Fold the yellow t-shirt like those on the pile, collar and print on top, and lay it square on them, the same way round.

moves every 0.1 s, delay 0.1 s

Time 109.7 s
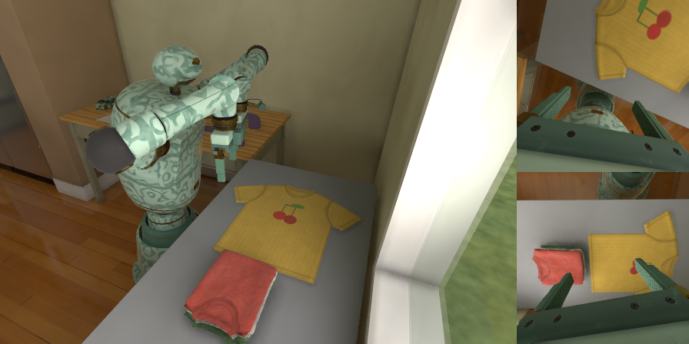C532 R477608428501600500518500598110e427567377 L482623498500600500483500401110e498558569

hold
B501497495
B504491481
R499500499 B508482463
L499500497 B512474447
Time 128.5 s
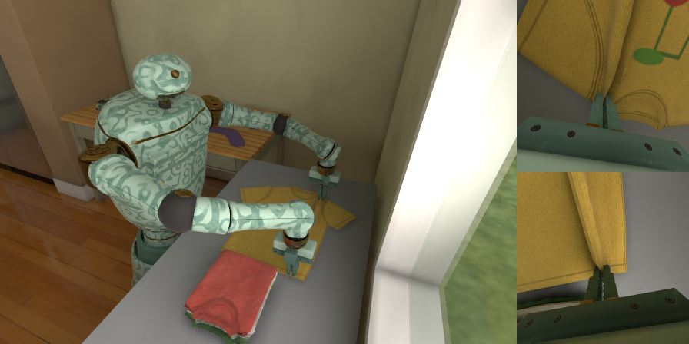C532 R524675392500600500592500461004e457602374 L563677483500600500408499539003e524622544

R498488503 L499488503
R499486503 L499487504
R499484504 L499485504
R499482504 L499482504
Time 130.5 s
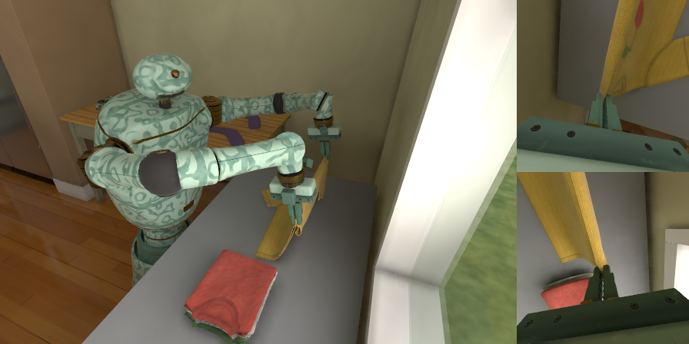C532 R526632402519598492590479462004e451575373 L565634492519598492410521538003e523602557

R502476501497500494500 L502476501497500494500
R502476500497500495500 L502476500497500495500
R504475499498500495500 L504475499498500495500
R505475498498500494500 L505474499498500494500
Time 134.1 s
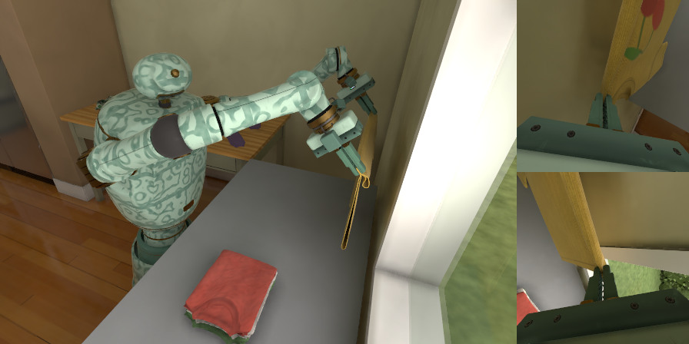C532 R557586390562574474568433471004e455564389 L596588481562574474432567529003e527592540

hold
hold
hold
hold
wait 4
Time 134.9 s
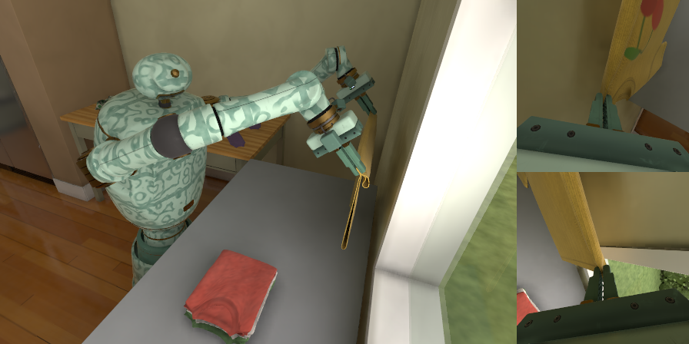C532 R557586390562574474568433471004e455564389 L595588481562574474432567529003e527592540

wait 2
R498500500 L498500501
R497502501 L497502501
R496504502 L496504502
R495505502 L495505502
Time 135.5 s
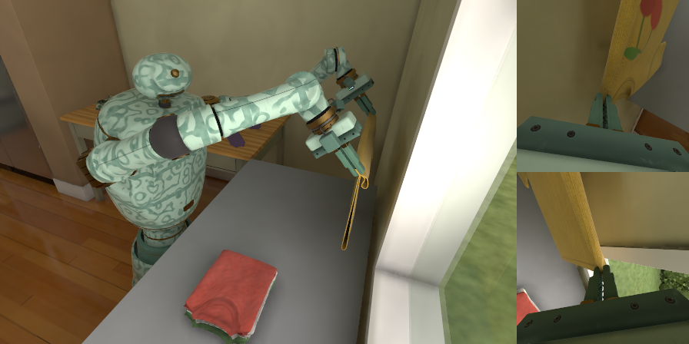C532 R556587391562574474568433471004e454564387 L595589481562574474432567529003e527593541

R494507502 L494506503
R493508503 L493508504
R491510504 L491510504
R490511504 L490512504500500501500
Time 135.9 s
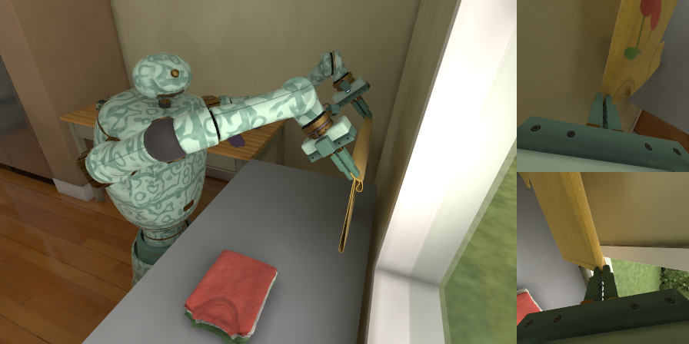C532 R554591392562574474568433471004e452565384 L592593482562574474432567529003e526595545

R489513504 L489512504
R488514504500500501500 L488514505500500501500
R487515506 L487516506500500501500
R485516506501500502500 L486517506501500502500
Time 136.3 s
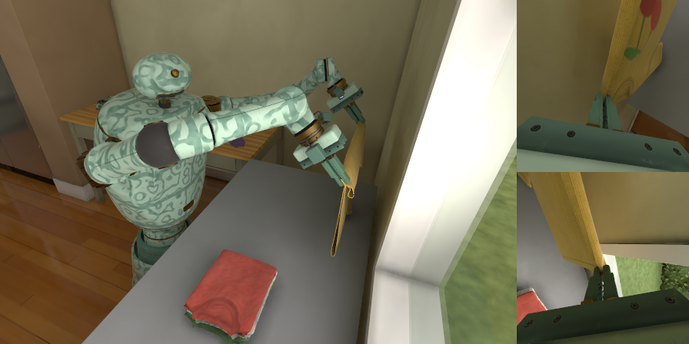C532 R549597394561574474569433471004e450565379 L587599484561575474431566529003e525599550

R485517506 L485517506501500502500
R485517506501500502500 L484517506501500503500
R484517507501500502500 L485517507501500503500
R484517507501500502500 L485517507502500503500
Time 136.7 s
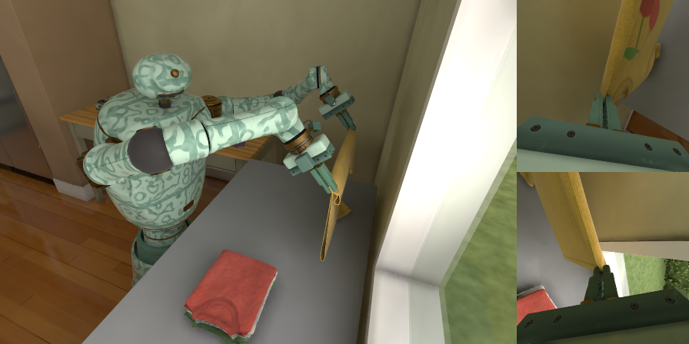C532 R543604396559576475570435470004e447566375 L581606487558577475429563530003e523601556

R484517506501500502500 L485517506502500504500
R485517506501500503500 L485517506501500504500
R485517506 L485517507501500503500
R485517507501500502500 L484517507501500503500
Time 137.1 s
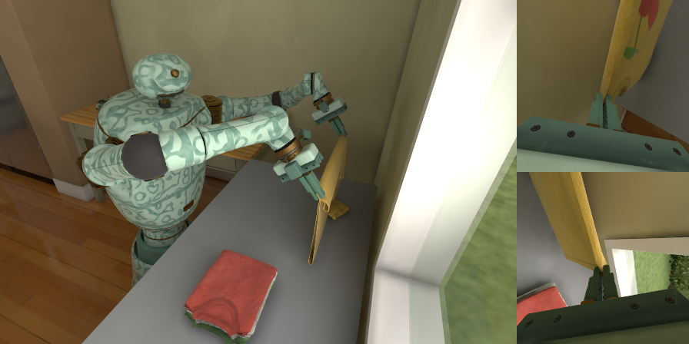C532 R537612399557578476572438470004e445568372 L575614489555581477426559531003e521603561

R484517507501500502500 L484516506501500503500
R484517506 L484517506502500503500
R484517506501500502500 L485517506502500504500
R485516506 L485517507501500504500
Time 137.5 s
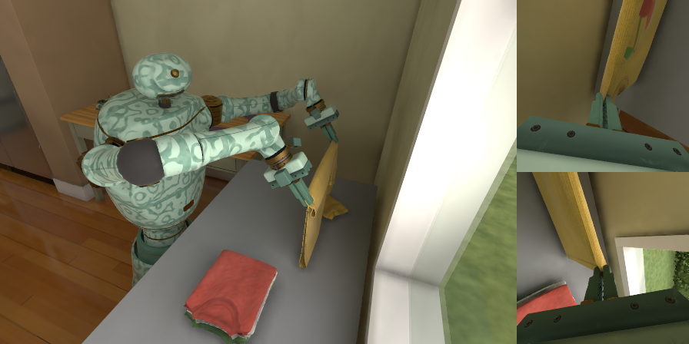C532 R531619402555580477574440469004e444569369 L569621492551583479423555532003e519605565

R485517506501500502500 L485517507501500504500
R484517507501500502500 L484517507502500504500
R484517507501500502500 L484517506502500504500
R484517506500500502500 L485517506502500504500
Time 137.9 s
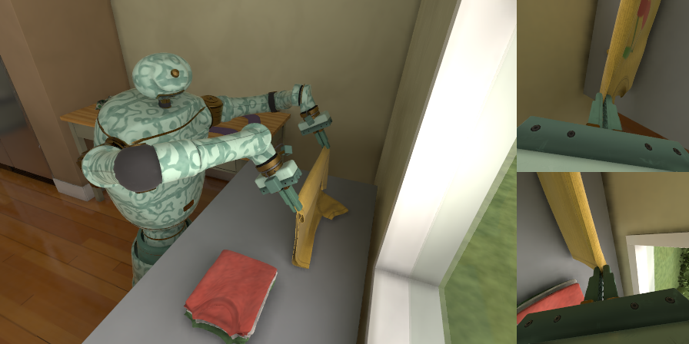C532 R525626404553582478575442468004e443571367 L563628494546586481420550533003e516606569

R484517506500500502500 L485517507502501504500
R485516507501500502500 L484517507502500504500
R484517507501501502500 L484517507501500504500
R484517506501500502500 L484517506501500504500
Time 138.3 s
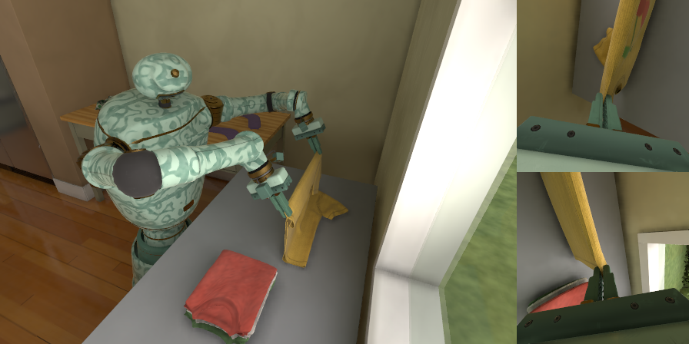C532 R519632407551583479577444468004e443573366 L557634497542589482418546535003e514607572

R484517506501500502500 L485517507502500504500
R484516507501500502500 L485516507502500504500
R485516507501500502500 L484516506502500504500
R484517507501500502500 L484517506501500504500
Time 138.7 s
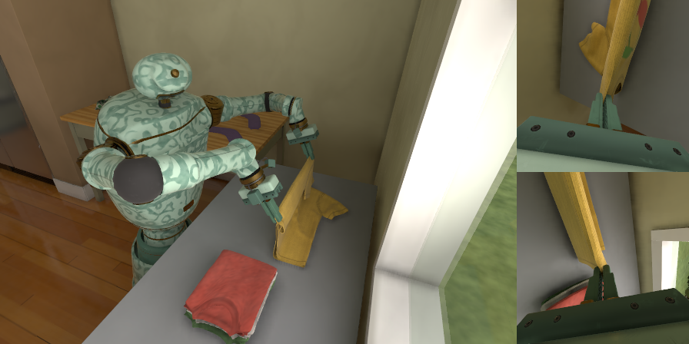C532 R512641410549585480578447467004e443576365 L550642500537592485416540536003e511608576

R484517506500500502500 L484517507502500504500
R484517506500500502500 L484517507502500504500
R485516507501500502500 L484517506501500504500
R484517506501500502500 L485517506501500503500
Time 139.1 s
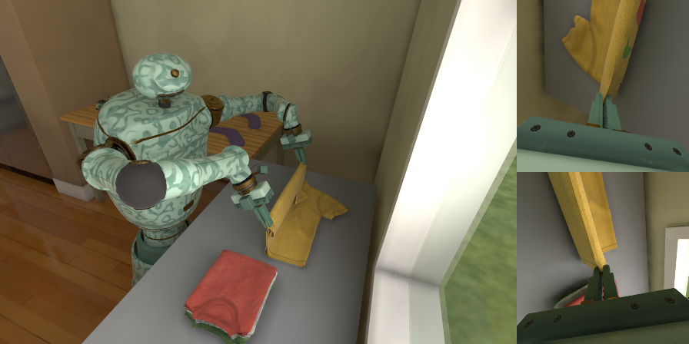C532 R506648412547586480579449466004e444579364 L544650502532594486414535537003e508609579

R484517506501500502500 L485517507501500503500
R484517506501500502500 L485517507501500503500
R484517507501500502500 L485517507501500503500
R485517507500500502500 L484517506501500503500
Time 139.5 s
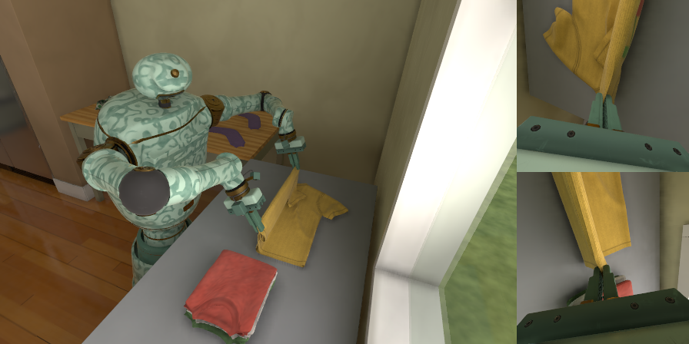C532 R500655415544588481581452466004e445582364 L538657505529595488413531537003e505609582

R485517506500500502500 L484516506501500503500
R484517507501500502500 L484516507501500503500
R484516507501500502500 L485516507501500502500
R484516506501500502500 L485516506502500502500
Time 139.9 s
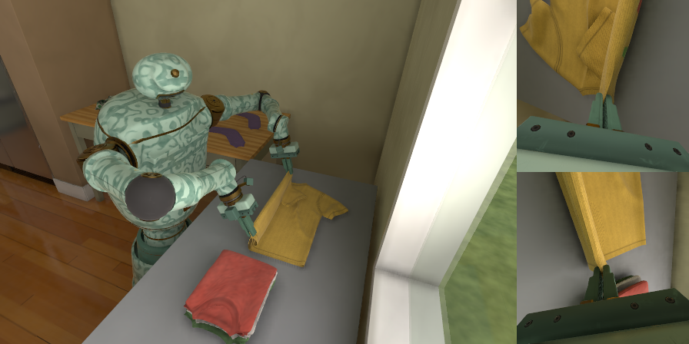C532 R493663418542589482582454465004e447586365 L532664508525596489412528537003e503610585

R485515506 L485515506502500503500
R486513506501500501500 L486513506501500503500
R487512505501500502500 L487512506501500503500
R488510505 L488510505
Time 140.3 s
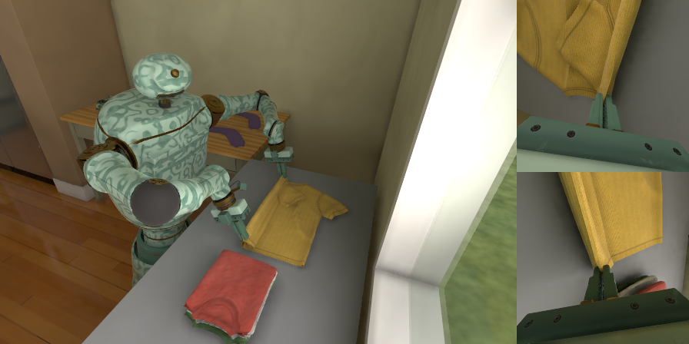C532 R488668420540590483583456465004e448590365 L526670510522597491411524538003e501610586

R489509505 L489509504501500502500
R491507504500500501500 L491507504
R492506503 L492506504500500502500
R493505502 L493505503
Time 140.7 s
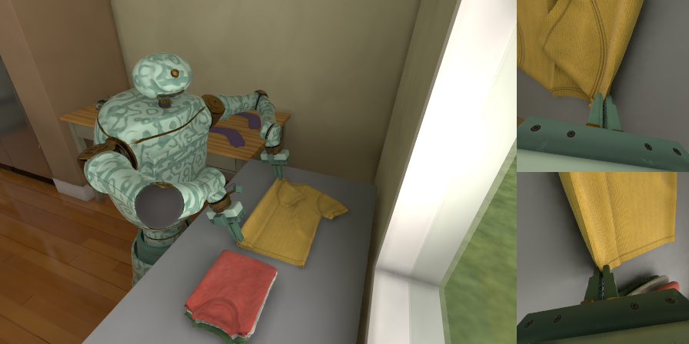C532 R484672422539590483583457465004e449592366 L522673512520598491410522538003e500610587

R494503502 L495503502501500501500
R496502502 L496502501
R498501501
L499501501
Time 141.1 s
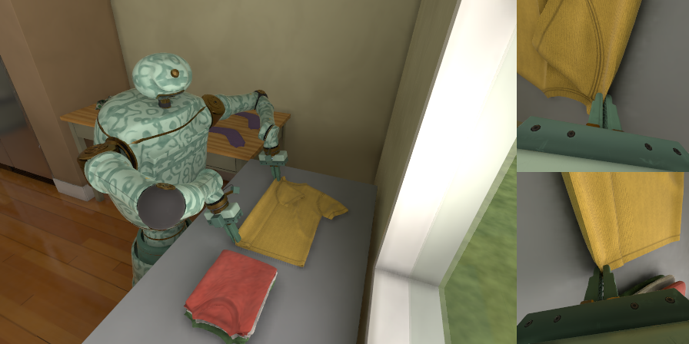C532 R483673422539590483583457465004e450593366 L521675512519598492410521538003e500610587

R499500500 L499500501
hold
hold
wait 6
R498499501500500500510 L498499501500500501510
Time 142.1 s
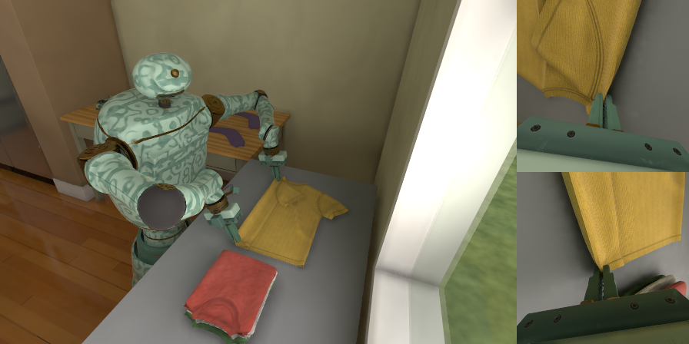C532 R482673422539590483583457465004e450593366 L521675512519598492410521538003e499610588

R497499501500500500516 L497499501501500502516
R496498502 L496499501501500503500
R496498502500500500510 L496499501501500503510
R496498502 L497499502501500503500
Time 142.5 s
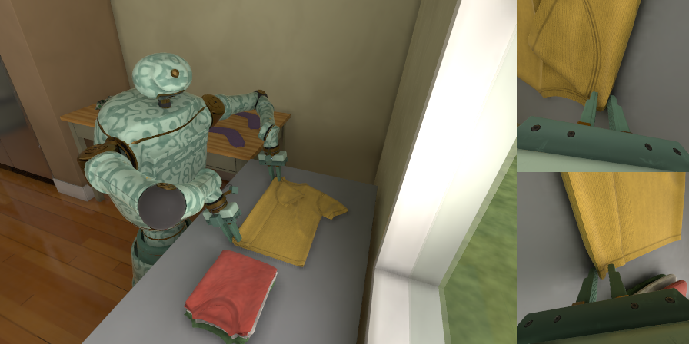C532 R481673423539590483583457465030e450593367 L519675513516599493409517539029e500610587

R496499502 L497498502501500503500
L498499501501500502500
hold
hold
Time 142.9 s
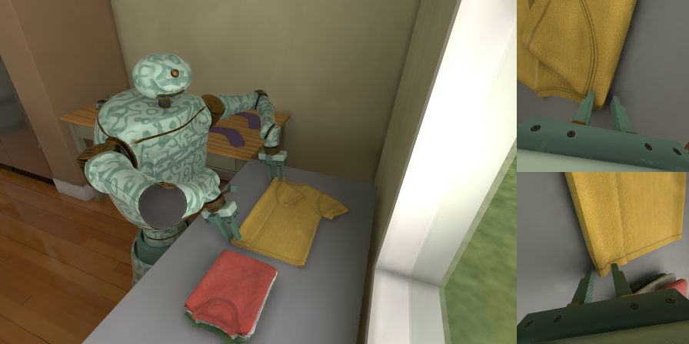C532 R480672423539591483583457465030e450593367 L519674513513599495409514539029e500610587

R499499500
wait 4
L500500499
hold
hold
hold
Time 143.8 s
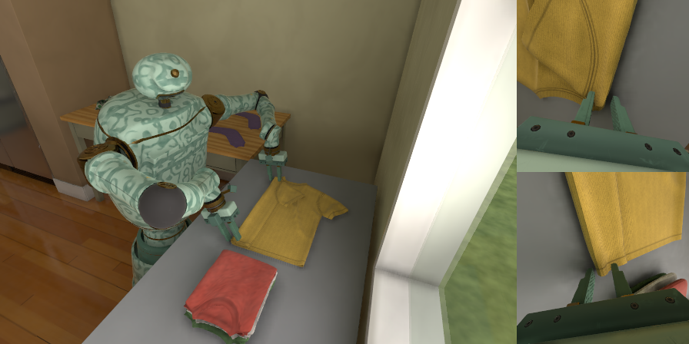C532 R480672423539591483583457465030e450593367 L519675513513599495409514539029e500610587

R499500500 L498499501500500501500
R498500501 L496498502501500502500
R495499502500500501500 L494497503502500504500
R493497503501500502500 L493496503503500506500
R493495503501500503500 L492495503503500508500
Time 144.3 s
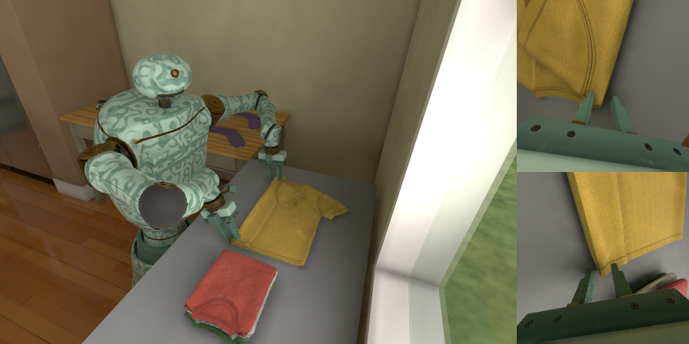C532 R479672424538591483584458465030e450593367 L517674514509600496408509539029e501610587

R494492502502500504503 L493491502503500508503
R497485501502500505500 L497484501
R500478500503500507500 L501477499501500502500
R502475499503500508500 L505474497
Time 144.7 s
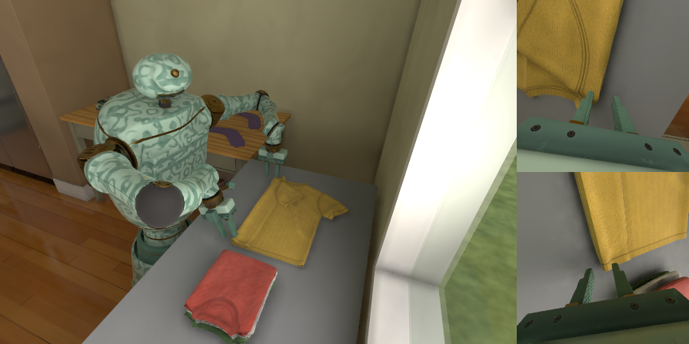C532 R477668424533594486586465464033e448589365 L515669514500600500408500539032e502609586

R504477498503500508500 L509476494
R508481497503500507500 L513481491
R511487496503500505500 L516486488
R515491494502500504500 L519488486
